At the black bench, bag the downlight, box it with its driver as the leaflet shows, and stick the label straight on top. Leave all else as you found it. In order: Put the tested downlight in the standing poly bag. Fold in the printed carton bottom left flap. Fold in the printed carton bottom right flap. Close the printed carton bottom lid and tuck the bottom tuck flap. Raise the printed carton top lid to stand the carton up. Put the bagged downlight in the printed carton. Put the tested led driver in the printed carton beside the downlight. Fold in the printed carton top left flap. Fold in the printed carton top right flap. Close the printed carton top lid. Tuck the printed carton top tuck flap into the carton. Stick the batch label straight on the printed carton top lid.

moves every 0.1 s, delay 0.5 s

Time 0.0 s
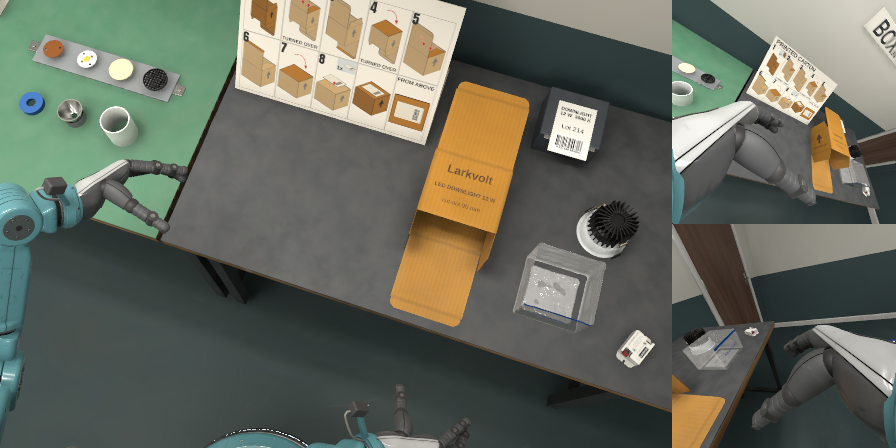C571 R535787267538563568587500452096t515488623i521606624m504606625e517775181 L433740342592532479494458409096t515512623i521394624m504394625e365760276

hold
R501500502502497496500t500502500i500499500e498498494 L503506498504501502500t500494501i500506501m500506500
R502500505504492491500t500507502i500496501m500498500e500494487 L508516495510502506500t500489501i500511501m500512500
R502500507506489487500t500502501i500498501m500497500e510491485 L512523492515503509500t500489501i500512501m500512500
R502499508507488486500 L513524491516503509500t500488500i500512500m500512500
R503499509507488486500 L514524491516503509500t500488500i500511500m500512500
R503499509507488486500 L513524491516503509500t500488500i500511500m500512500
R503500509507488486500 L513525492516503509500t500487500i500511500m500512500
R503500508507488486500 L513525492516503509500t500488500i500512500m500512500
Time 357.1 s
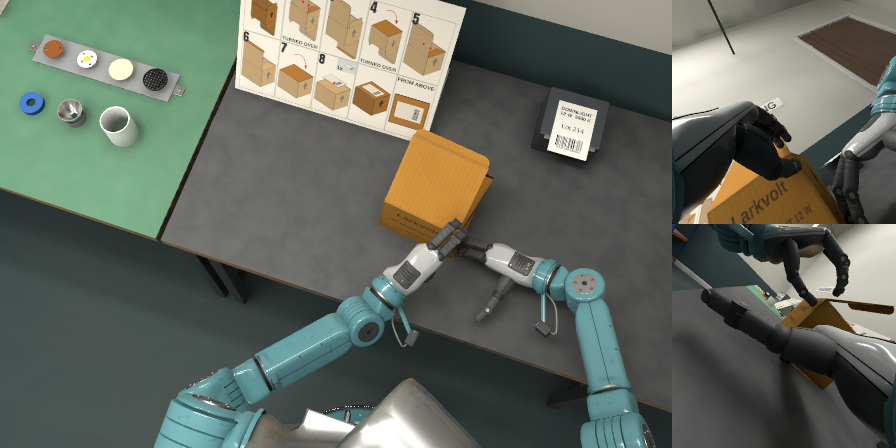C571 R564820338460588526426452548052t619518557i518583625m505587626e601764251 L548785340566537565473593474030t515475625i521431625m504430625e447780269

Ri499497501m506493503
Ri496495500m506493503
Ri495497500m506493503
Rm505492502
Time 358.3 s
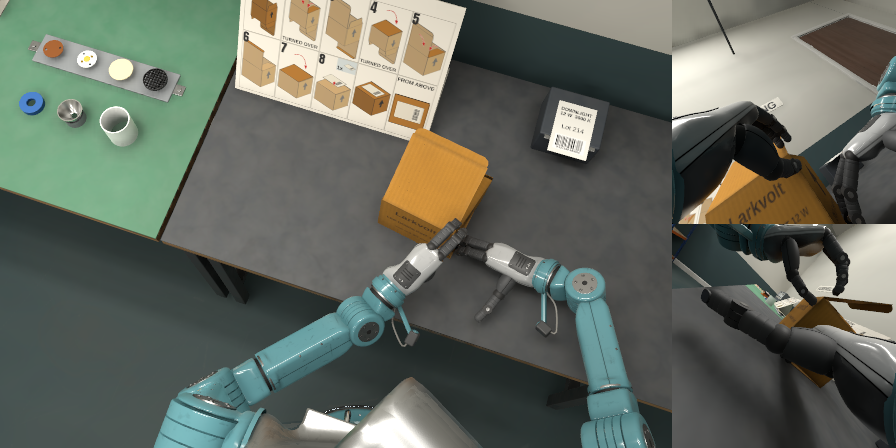C571 R565820338460588527426452548055t619518557i521587625m506588627e601764251 L548785340566538565473593474030t515475625i521431625m504430625e447780269

Ri499499500m503491500
Rm506492502
Ri499498500m506493503
Ri499498501m506493503
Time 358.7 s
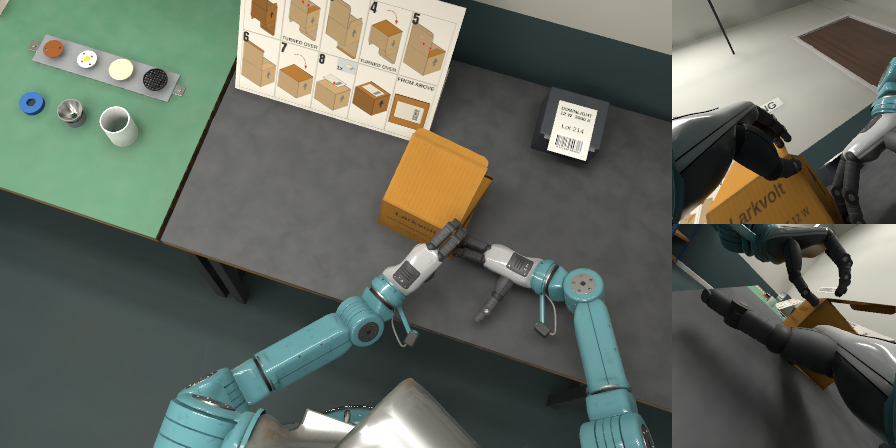C571 R564820338460588526426452547054t619518557i521587625m501587624e601764251 L548785340566537565473593474030t515475625i521431625m504430625e447780269

Ri500499500m505493502
Ri501501500
Rm500492500
Rm497492499
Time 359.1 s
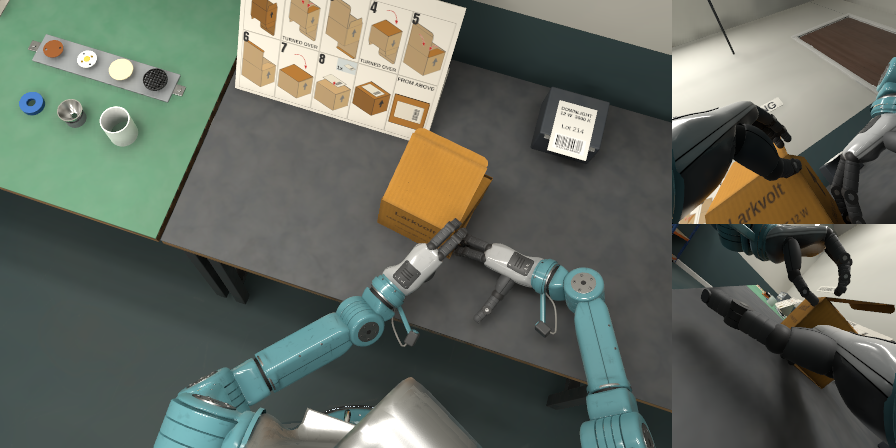C571 R565820338461588526426453548054t619518557i521587625m504587625e601764251 L548785340566538565473593474030t515475625i521431625m504430625e447780269

Rm494492498
Rm494493498
Rm495493497
Rm497492498
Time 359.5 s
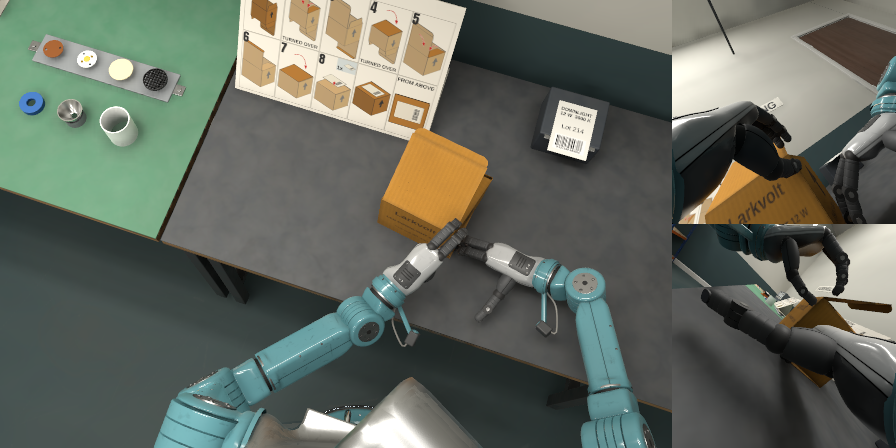C571 R565820338460588527426452548054t619518557i521586625m508588627e602764251 L548785340566538565473593474030t515475625i521431625m504430625e447780269

Rm499492499
Ri499499500m503491501
Rm506493503
hold
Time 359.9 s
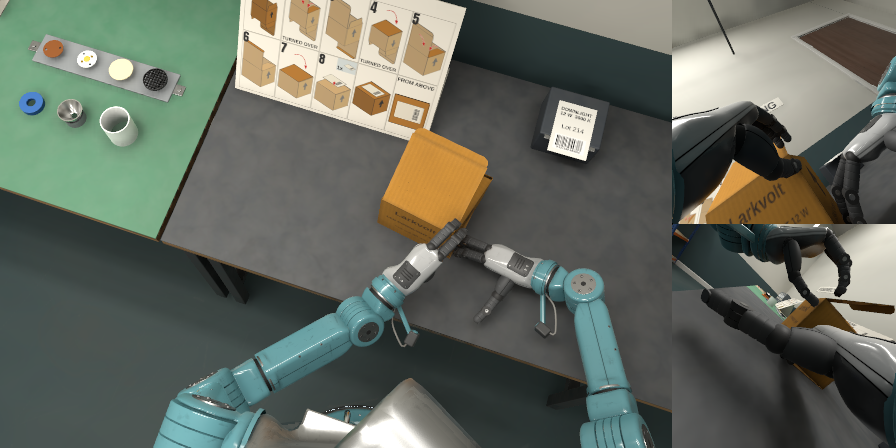C571 R564820338460588526426452547054t619518557i521587625m502587624e601764251 L548785340566537565473593474030t515475625i521431625m504430625e447780269

Ri500498500m506493503
Ri500499500m505493502
Ri501500500m503492501
Rm500492499
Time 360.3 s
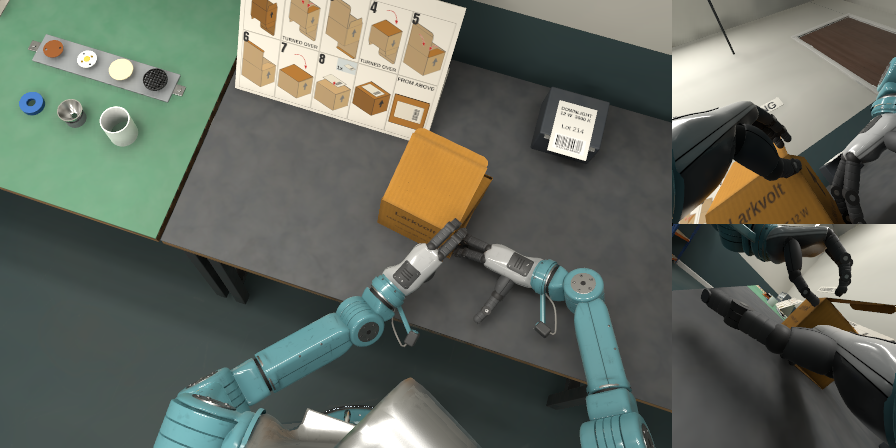C571 R564820338461588526426453548054t619518557i521587625m503587624e601764251 L548785340566538565473593474030t515475625i521431625m504430625e447780269

Rm496492498
Ri500501500m494493498
Rm495493498
Rm495492498
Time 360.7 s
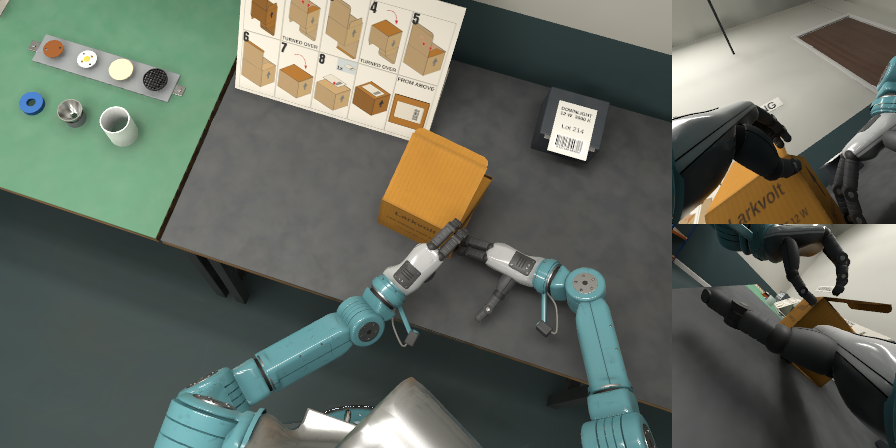C571 R565820338461588527426452548054t619518557i521586625m508588627e602764251 L548785340566538565473593474030t515475625i521431625m504430625e447780269

hold
Rm499491499
Rm503491501
Rm506492502
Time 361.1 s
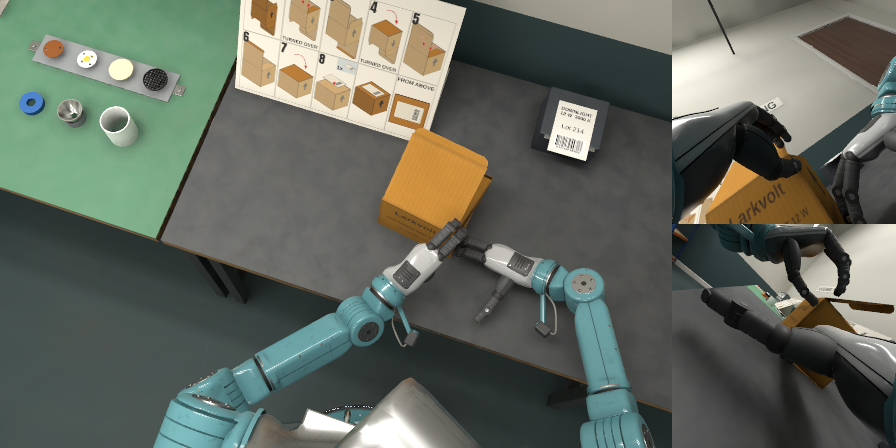C571 R564820338460588526426452547054t619518557i521587625m503588625e601764251 L548785340566537565473593474030t515475625i521431625m504430625e447780269

Rm506493503
Ri499500501m506493503
Rm505493502
Ri500499500m503492501
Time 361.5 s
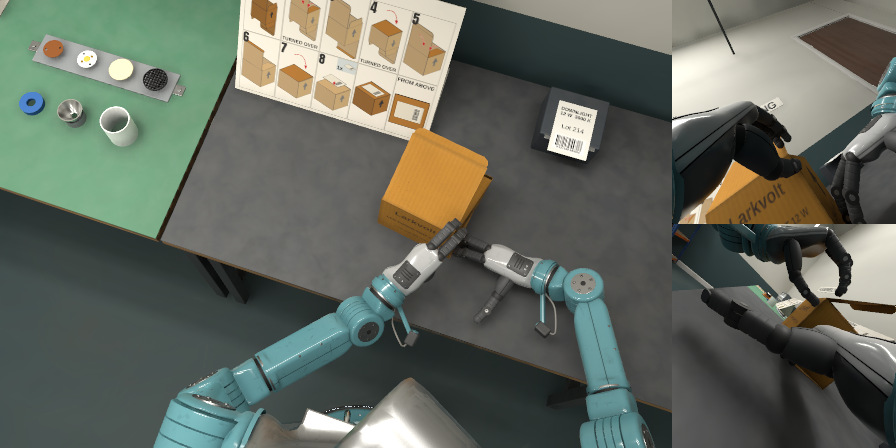C571 R564820338460588526426453547054t619518557i521587625m501587624e601764251 L548785340566537565473593474030t515475625i521431625m504430625e447780269

Ri501499499m500492499
Rm497492498
Rm494494498
Ri500501500m494494498
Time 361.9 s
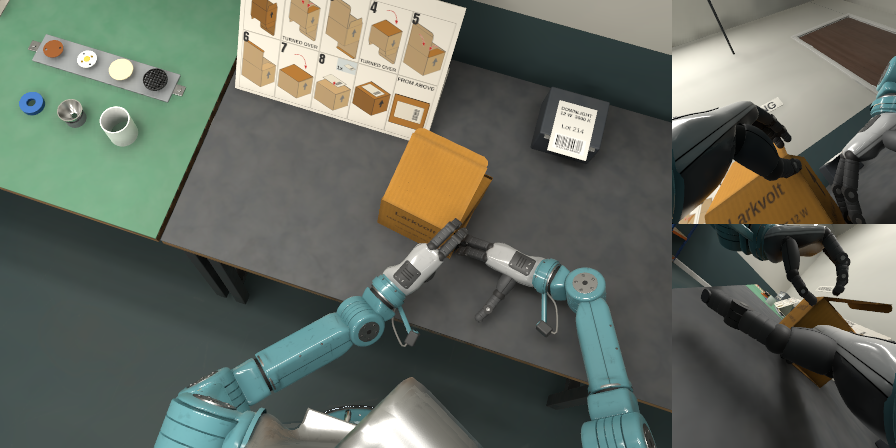C571 R565820338461588527426452548055t619518557i521587626m507588627e602764251 L548785340566538565473593474030t515475625i521431625m504430625e447780269

Rm495492497
Rm497491498
Ri499500501m500490500
Rm504491502
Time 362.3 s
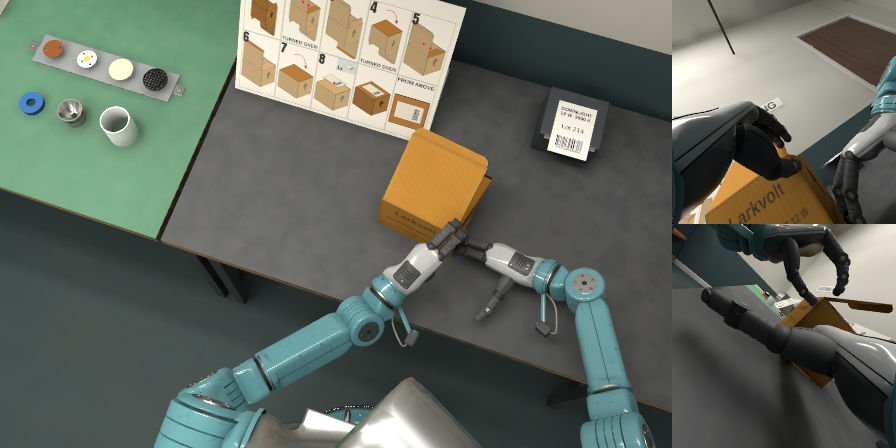C571 R564820338460588526426452548054t619518557i521586625m505588625e601764251 L548785340566538565473593474030t515475625i521431625m504430625e447780269

Rm506493503
Ri500499500m506493503
Ri500498500m506493503
Ri501499499m505493502
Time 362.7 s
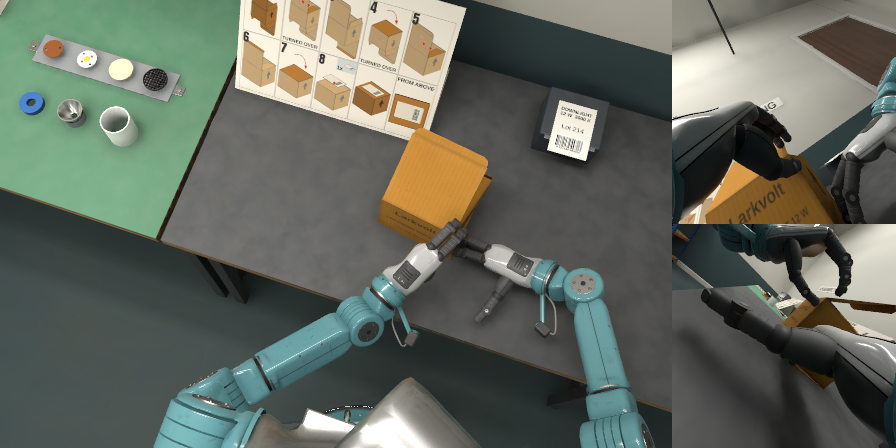C571 R564820338460588526426453547054t619518557i521587625m500587623e601764251 L548785340566538565473593474030t515475625i521431625m504430625e447780269

Rm503493500
Rm500492498
Ri500501500m496495498
Rm494495498
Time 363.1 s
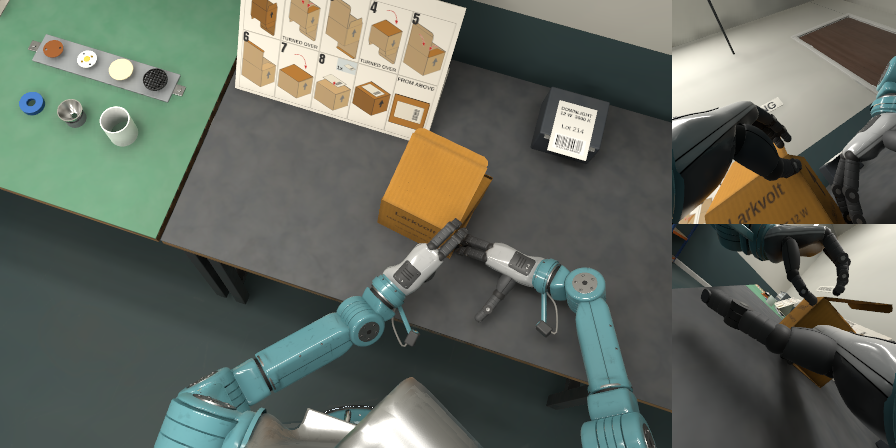C571 R565820339461588527426452548054t619518557i521587626m505587627e602764251 L548785340566538565473593474030t515475625i521431625m504430625e447780269

Rm494494497
Rm495492498
Rm497491498
Rm501490501
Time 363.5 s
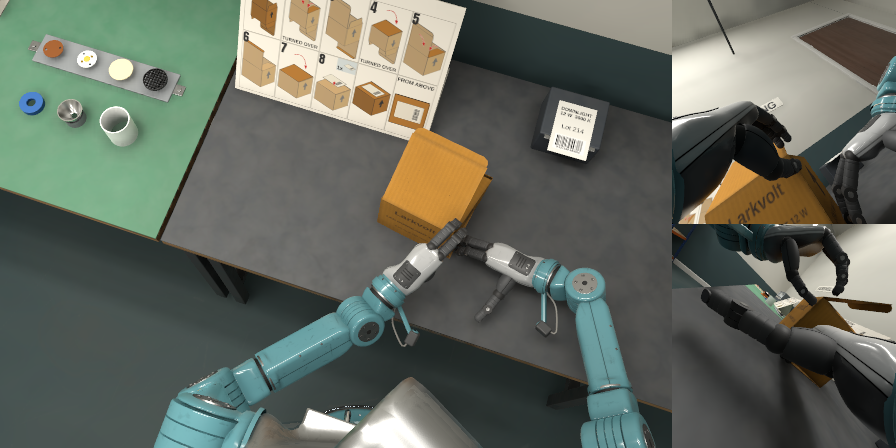C571 R564820338460588527426452548054t619518557i521586625m506588626e601764251 L548785340566538565473593474030t515475625i521431625m504430625e447780269

Ri500499501m504493503
Ri500498501m506493503
Rm506493503
Ri500498500m506493502
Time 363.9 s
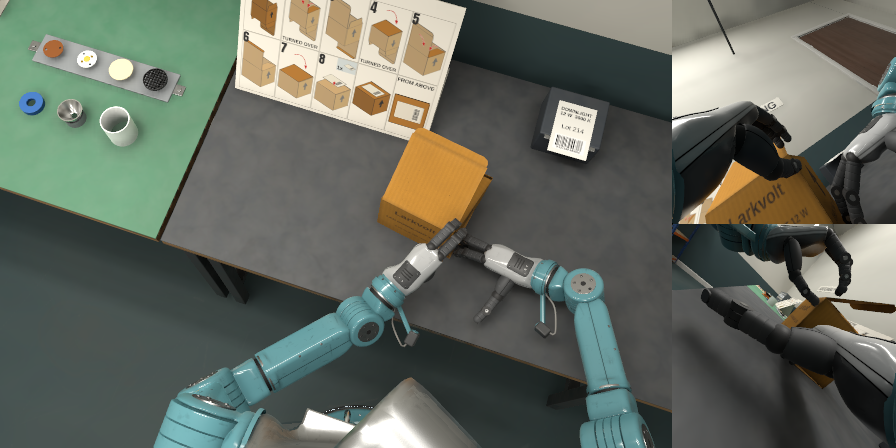C571 R564820338460588526426453548054t619518557i521587625m500587623e601764251 L548785340566538565473593474030t515475625i521431625m504430625e447780269

Ri500499499
Ri500500499m503493500
Ri500501499m500492498
Rm497493498
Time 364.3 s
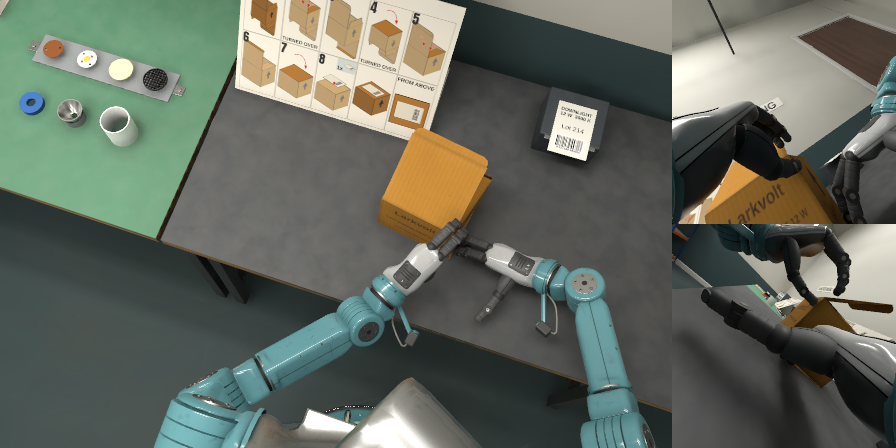C571 R565820338461588527426452548054t619518557i521586626m504587626e602764251 L548785340566538565473593474030t515475625i521431625m504430625e447780269

Ri500501500m495494498
R500505497m495493497 L499500499
R501500497i500501501m495492498 L498500497
R502496498m497491499 L498500496
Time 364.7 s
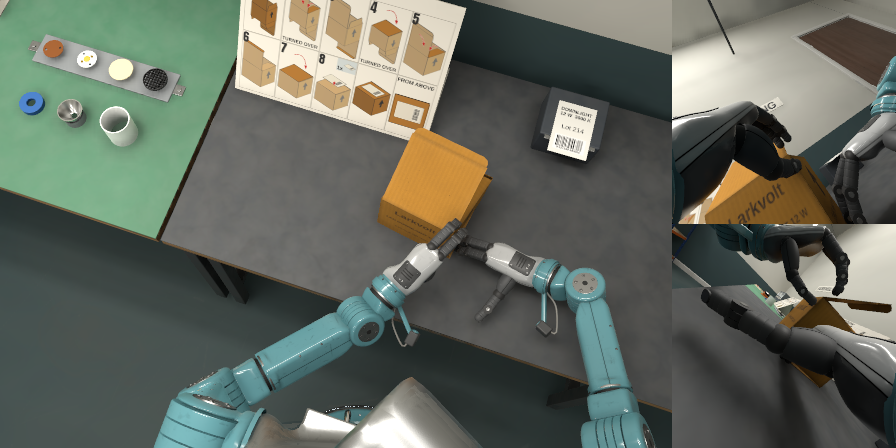C571 R565820338460588527426452548054t619518557i521586625m507588626e602764251 L548785340566538565473593474030t515475625i521431625m504430625e447780269

R501492499m500494501 L498500496e495499501
R498492501500501500500m503501503 L498501496e495499502
R495495503500503500500m504506502 Le497499500
R494499503m503507501
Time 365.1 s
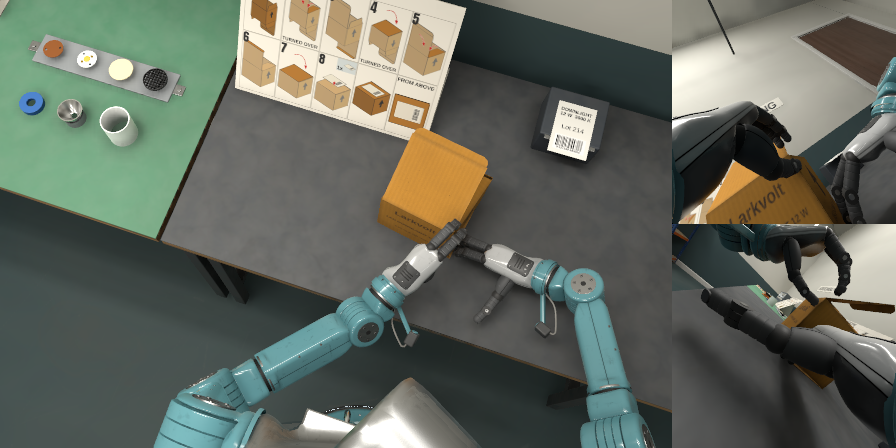C571 R564820338461588526426453548053t619518557i521587625m501585623e602764250 L548785339566538565473593474030t515475625i521431625m504430625e447780268

R494500503
R495501503 L500500500
R496501502
R497501501
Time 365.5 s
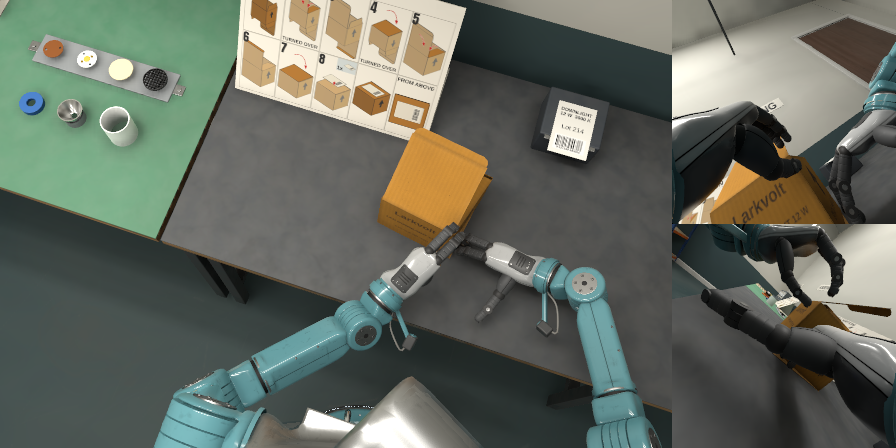C571 R564817338462589526426454550052t619518557i521587626m503582626e604764249 L547785338566538565473593474030t515475625i521431625m504430625e445780268

R498502501
R499503500
R500503500
R500503500
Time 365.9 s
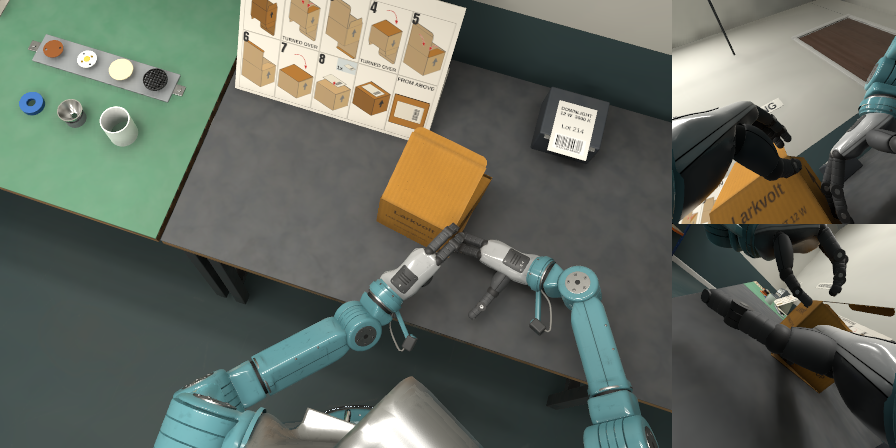C571 R562817339462589526427454550054t619518557i521587626m504586625e602764250 L547785338566538565473593474030t515475625i521431625m504430625e445780268

R500503500
hold
R500501500
hold
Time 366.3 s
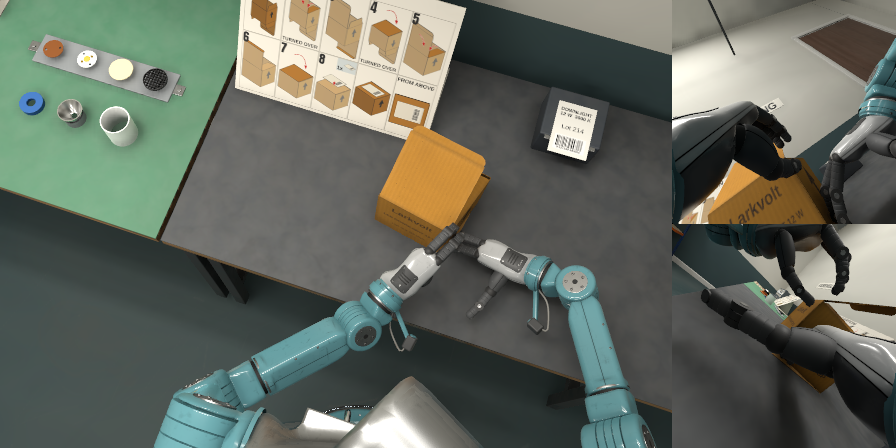C571 R561818339462589526427454550054t619518557i521587626m504587625e602765250 L547785338566538565473593474030t515475625i521431625m504430625e445780268

hold
hold
hold
L500500499
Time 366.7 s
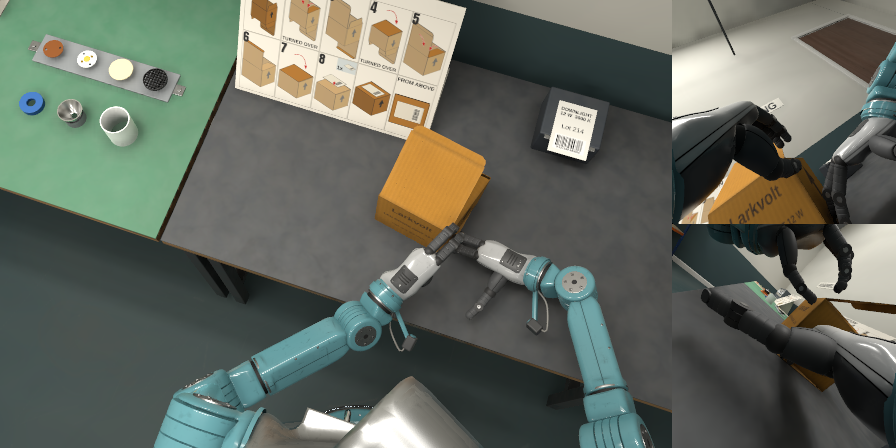C571 R561819339462589526427454550054t619518557i521587626m504587625e601765251 L547785338566538565473593474030t515475625i521431625m504430625e445780268

hold
hold
hold
hold
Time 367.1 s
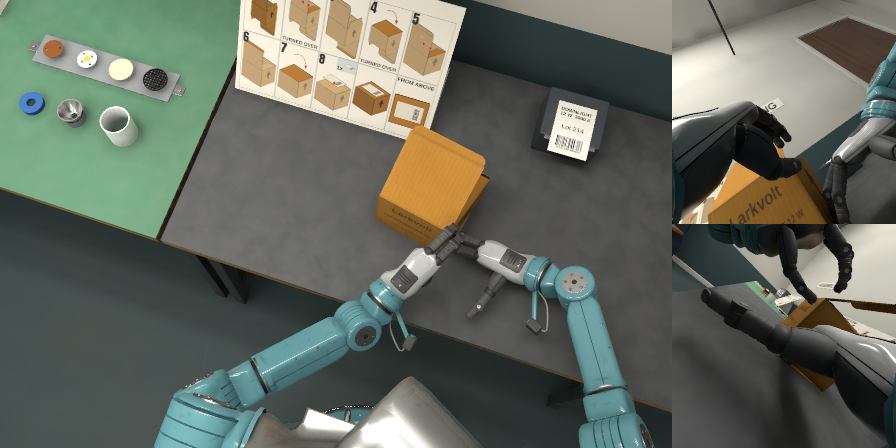C571 R561819339462589526427454550054t619518557i521587626m504587625e601765251 L547785338566538565473593474030t515475625i521431625m504430625e445780268

hold
hold
hold
hold
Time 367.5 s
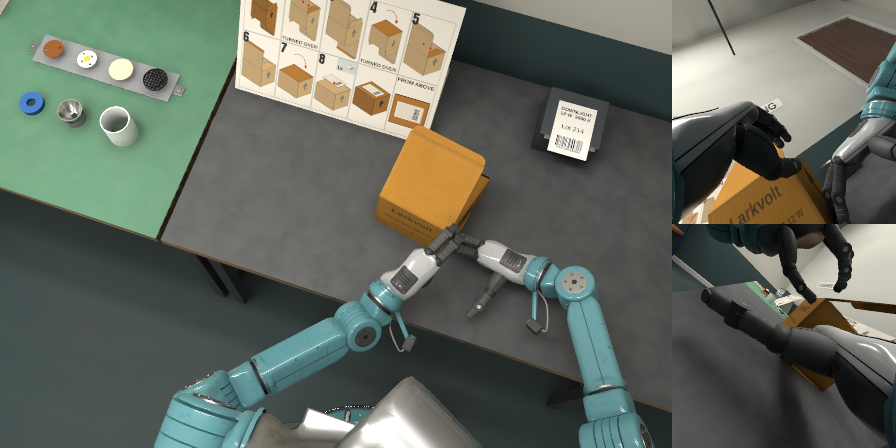C571 R561819339462589526427454550054t619518557i521587626m504587625e601765251 L547785337566538565473593474030t515475625i521431625m504430625e445780268

hold
hold
hold
hold
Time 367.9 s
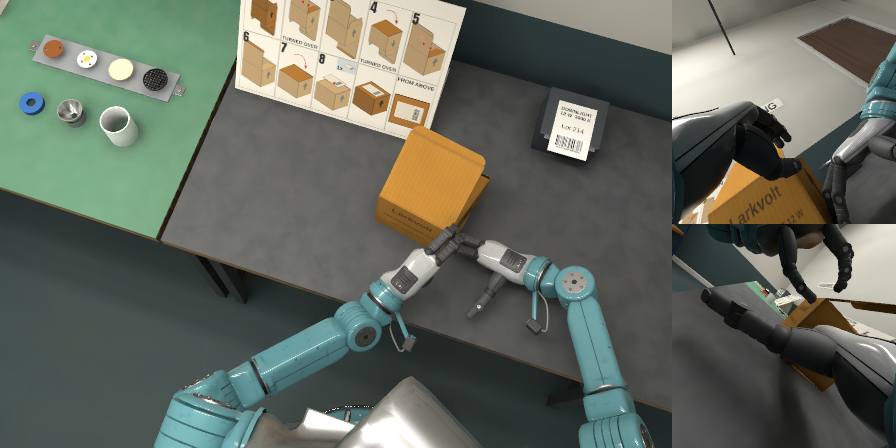C571 R561819339462589526427454550054t619518557i521587626m504587625e601765251 L547785337566538565473593474030t515475625i521431625m504430625e445780268

hold
hold
hold
hold
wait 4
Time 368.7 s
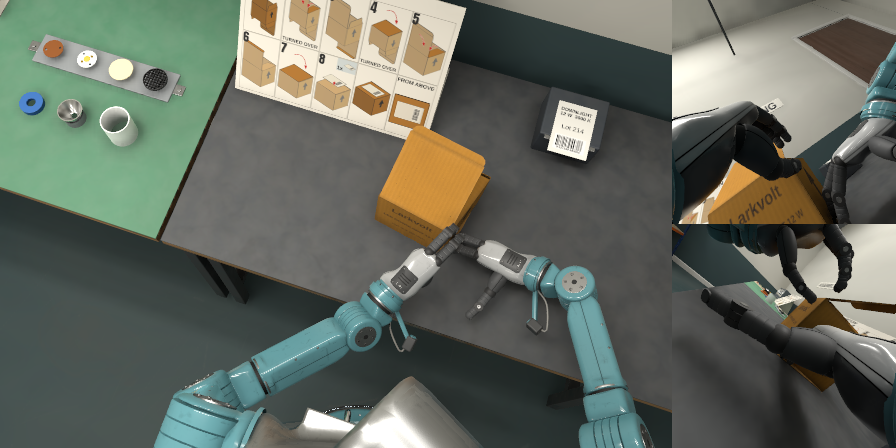C571 R561819339462589526427454550054t619518557i521587626m504587625e601765251 L547785337566538565473593474030t515475625i521431625m504430625e445780268

hold
hold
hold
hold
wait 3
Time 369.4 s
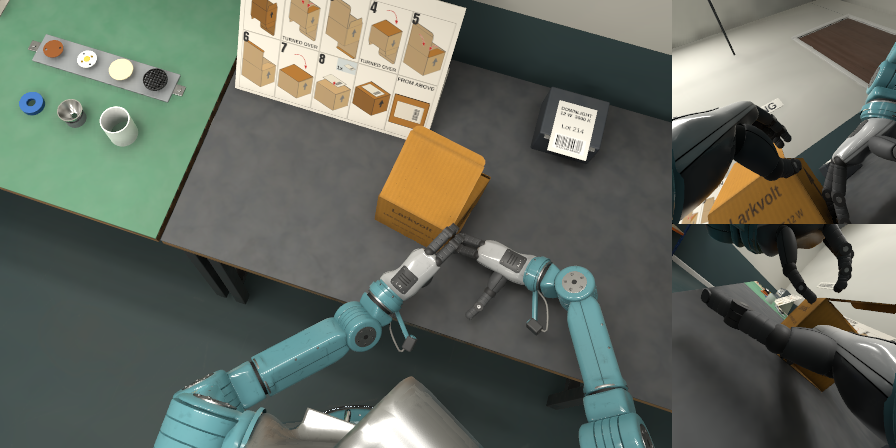C571 R561819339462589526427454550054t619518557i521587626m504587625e601765251 L547785337566538565473593474030t515475625i521431625m504430625e445780268

hold
hold
hold
hold
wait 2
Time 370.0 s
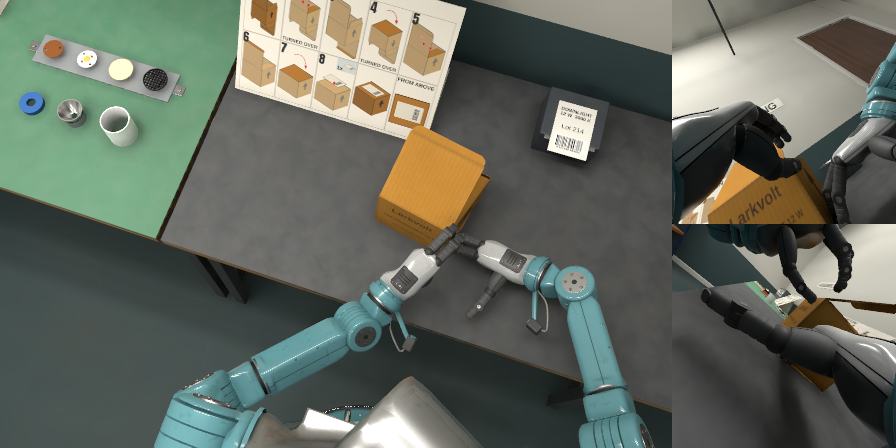C571 R561819339462589526427454550054t619518557i521587626m504587625e601765251 L547785337566538565473593474030t515475625i521431625m504430625e445780268

hold
hold
hold
hold
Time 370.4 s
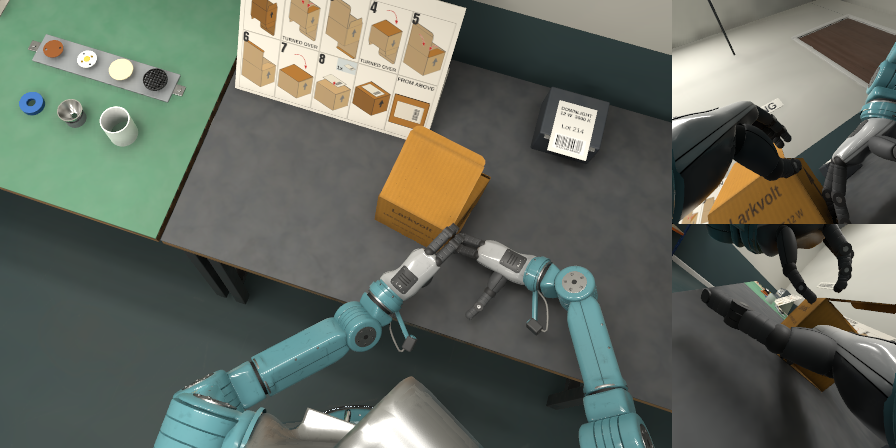C571 R561819339462589526427454550054t619518557i521587626m504587625e601765251 L547785337566538565473593474030t515475625i521431625m504430625e445780268

hold
hold
hold
hold
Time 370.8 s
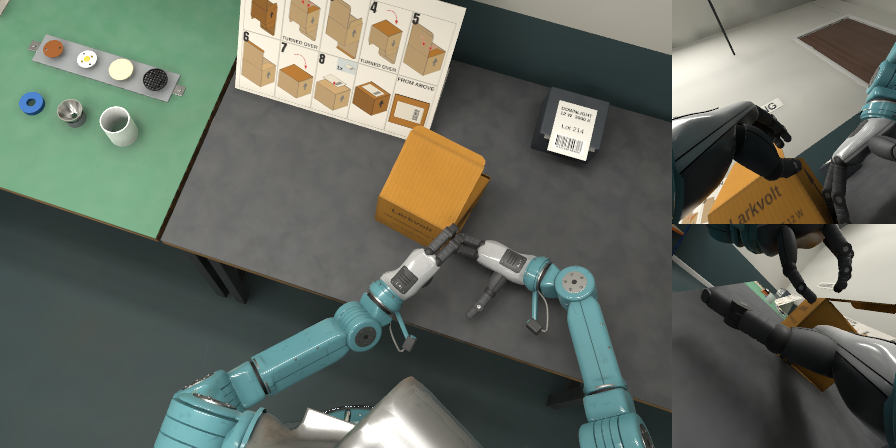C571 R561819339462589526427454550054t619518557i521587626m504587625e601765251 L547785337566538565473593474030t515475625i521431625m504430625e445780268

hold
hold
hold
hold
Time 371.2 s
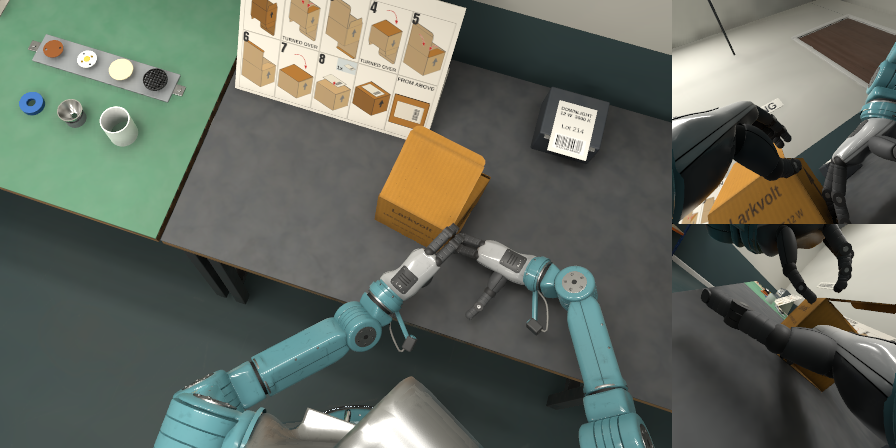C571 R561819339462589526427454550054t619518557i521587626m504587625e601765251 L547785337566538565473593474030t515475625i521431625m504430625e445780268

hold
hold
hold
hold
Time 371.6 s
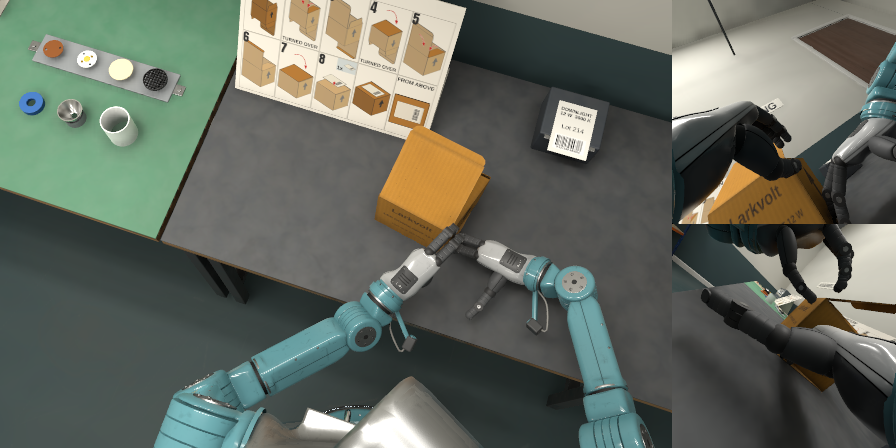C571 R561819339462589526427454550054t619518557i521587626m504587625e601765251 L547785337566538565473593474030t515475625i521431625m504430625e445780268

hold
R500501500 L497500502500502500500
R500502500 L493500504500504500500
R500503500 L491500506
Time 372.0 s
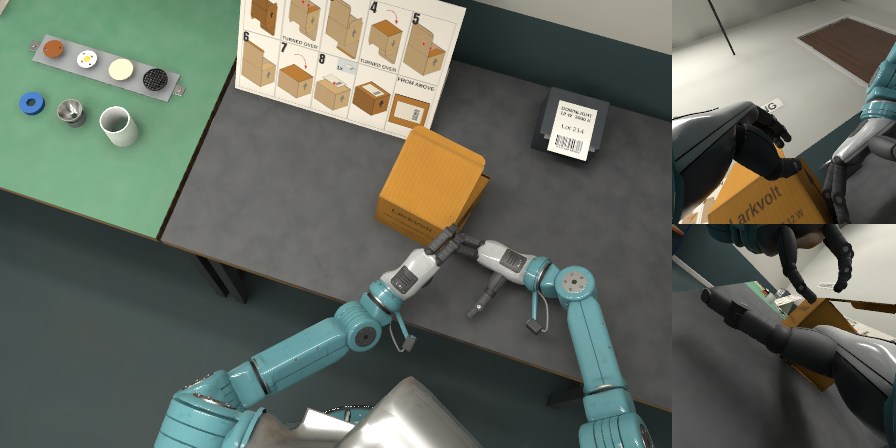C571 R561819339462589526427454550054t619518557i521587626m504587625e601765251 L547785337566538565473593474030t515475625i521431625m504430625e445780268

R500504500 L491500507
R500505499i500499499 L492500506
R499506499 L493500506
R499507499i500499499m499499500 L497500505
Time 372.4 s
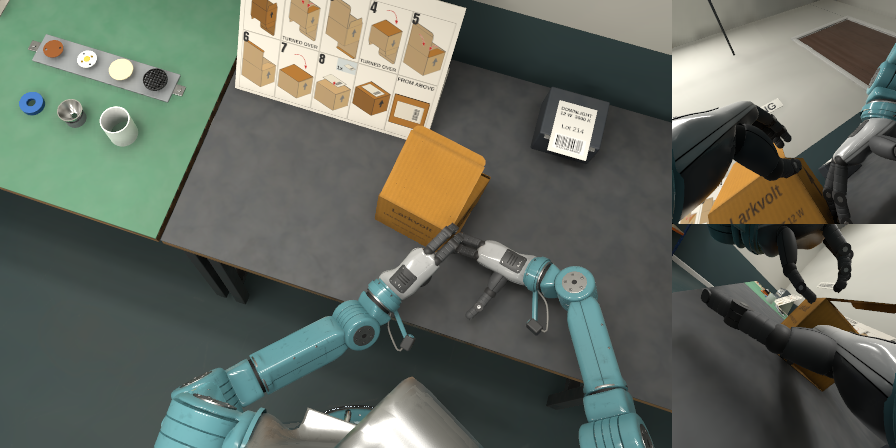C571 R561820339462589526427454550054t619518557i521587626m504587625e601765251 L546785338568538563472593474030t515475625i521431625m504430625e443779270

R499508499i500498499 L500500505
R499509499i500497500m499498501 L502500505
R499509499m499497502 L502501505
R499510499i501495502m500496503 L502501504
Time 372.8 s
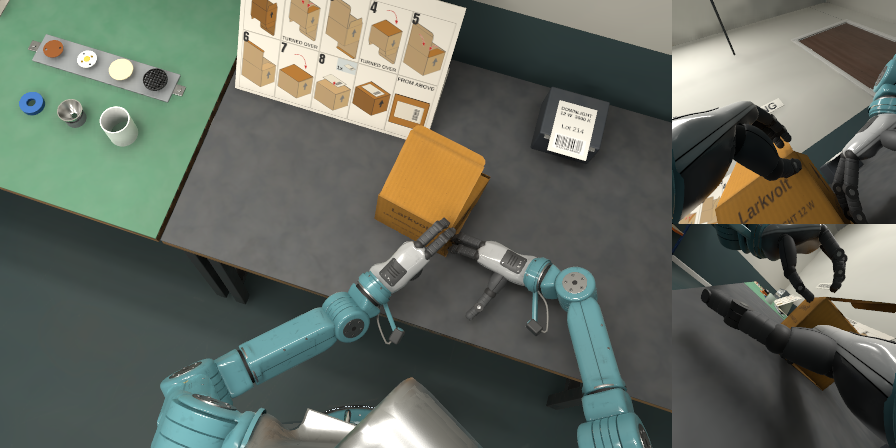C571 R561820339462588527427453550055t619518557i521587625m504588625e600765251 L543785340568538562472593475030t515475625i521431625m504430625e440777272

R499511499i501494502m500494503 L502501504
Ri501493502m500493503
Ri500494501
Ri500495500m500494501
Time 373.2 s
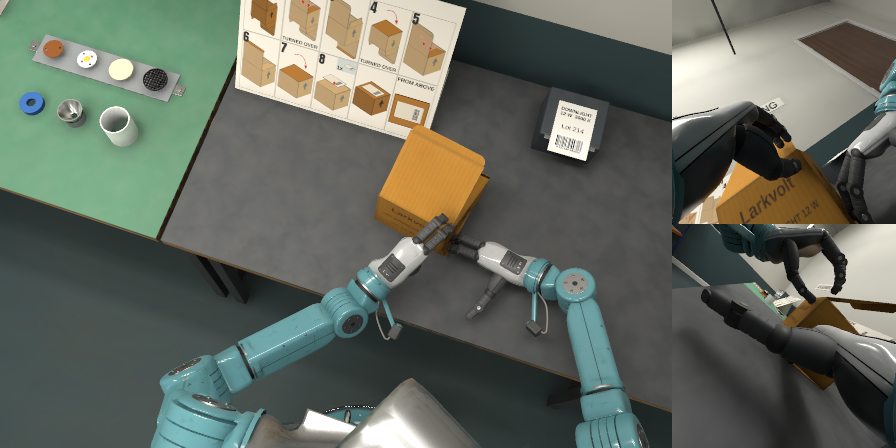C571 R561820339461588527427452549055t619518557i521588625m504588624e600765251 L543785342568537563472593475030t515475625i521431625m504430625e441777274

Ri500498499m499495500
Ri500503498m499496498 Lt500501500
Ri500506498m499497498
Ri500506497m500497497
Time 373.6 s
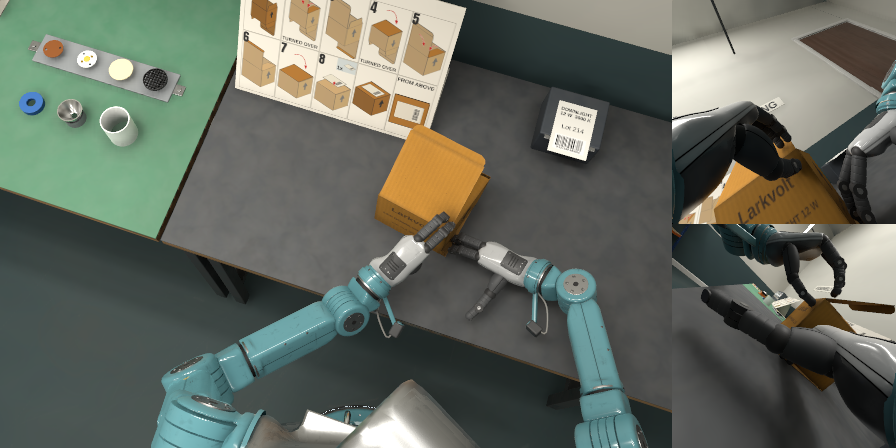C571 R561820339460587528428451549053t619518557i521585627m504586626e599765251 L543785343568538563472593475030t515475624i521431625m504430625e441777274

Ri500503498m500496499
Ri500499500m501494501
Ri500497502m501493503
Ri500496502
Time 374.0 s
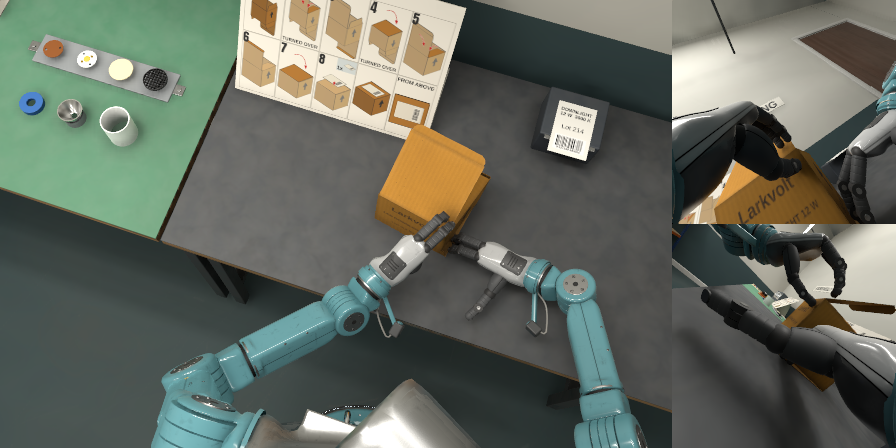C571 R561820339460587528428451549055t619518557i521588625m504588624e599765251 L543785343568538563472593475030t515476624i521431625m504430625e441777274

Ri500495502m501493503 L500500501
Ri500494502m501493503 Lt500499500
Ri500492502
R499511498497500497500i500491501m500493503
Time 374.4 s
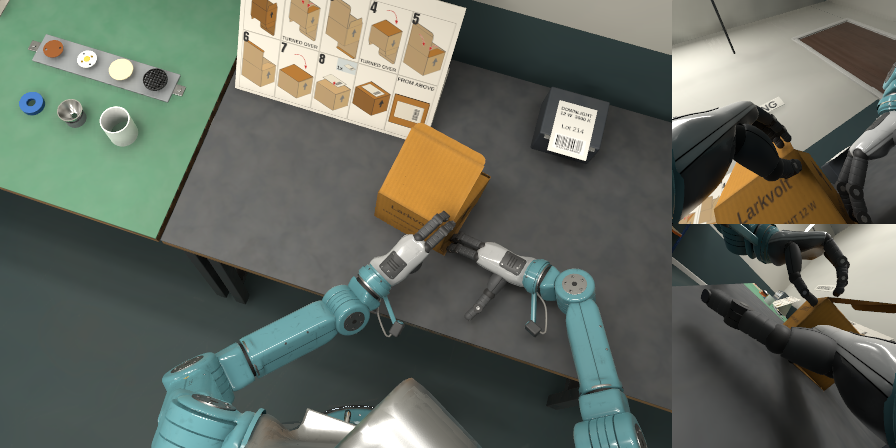C571 R561821339461588528428452549056t619518557i521590624m504589623e599765251 L543785343568538563472593475031t515476624i521431625m504430625e441777274

Ri500492499
Ri500497499m499495502
Ri500502498m499496501
Ri499504498m498498500
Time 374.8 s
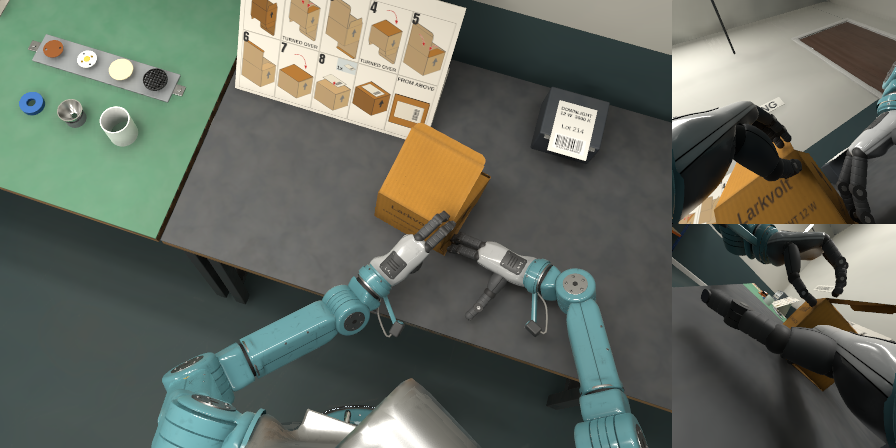C571 R561820340460587528428451549054t619518557i521587626m505587625e599765251 L543785343568537563472593475030t515476624i521431625m504430625e441777274

Ri499506497
Ri500502500m499497499
Ri500500501
Rm501495500
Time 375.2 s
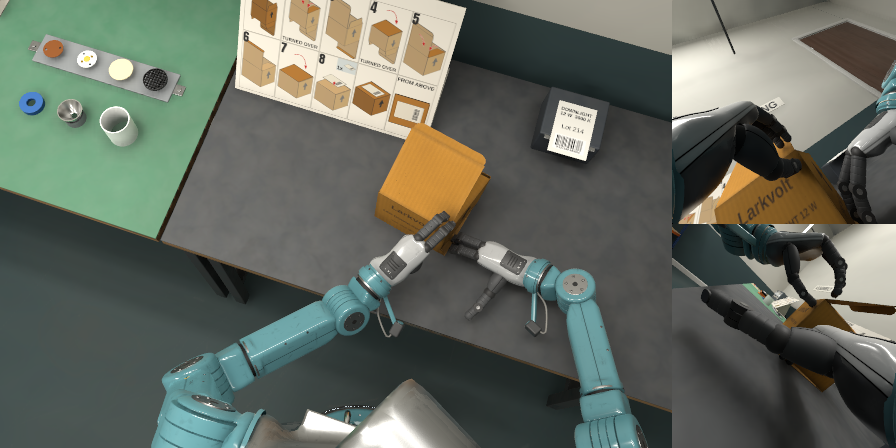C571 R561820339460587529428451549052t619518557i521584626m504586626e600765251 L543785343568537563472593475030t515475624i521431625m504430625e441777274

Ri500497501m501493502
Ri501495501m502493503
Ri501493502m502493503
Ri500492502m502493503
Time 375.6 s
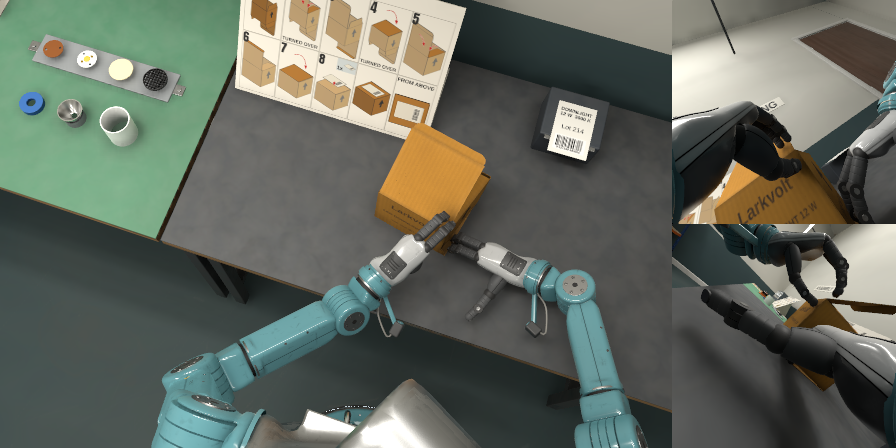C571 R561821339461587528428451549056t619518557i521589624m503589624e599766251 L543785343568537563472593475030t515475624i521431625m504430625e441777274

hold
Ri499493500m500494502
Ri498498499m499495501
Ri498504498m499496500
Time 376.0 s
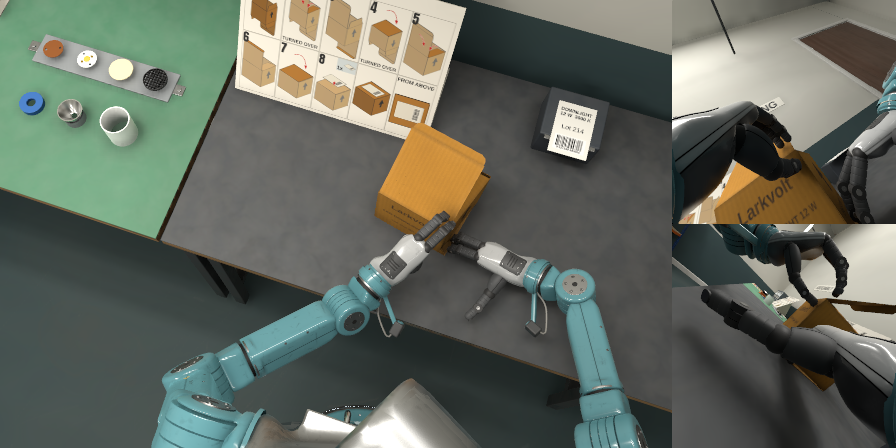C571 R561820340461587528428451549054t619518557i522587626m505587625e599765251 L543785343568537563472593475030t515475624i521431625m504430625e441777274

Ri498507497m498497499
Rm498497498
Ri501501499
Ri501497501m499494500
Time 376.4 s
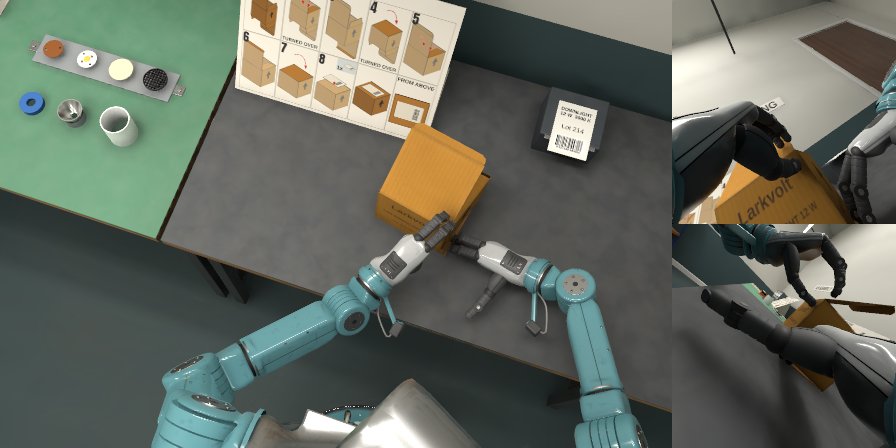C571 R561820340460587529428451549053t619518557i521585627m505586626e599765251 L543785343568537563472593475030t515475624i521431625m504430625e441777274

Ri501496501m501492502
Ri501494502m502493503
Ri502492502m503493503
Rm503493503
